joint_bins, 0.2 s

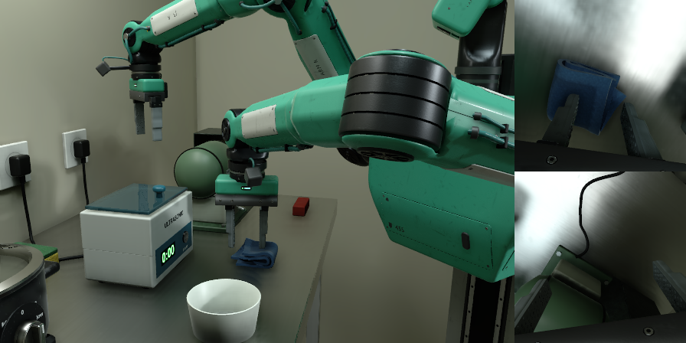R joints 140 -11 118 98 42 74 113, 491 -518 204, 0 0 -100, 0 -100 0, 110. L joints 107 -7 -98 94 -74 79 -25, 419 -185 38, 0 0 -100, 83 -56 0, 46. Torso joints 544. Camera 820 517 351, -50 -84 -22, -86 51 1

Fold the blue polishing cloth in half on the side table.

128 128 128 128 128 128 128 255 126 128 126 129 126 126 129 106 128
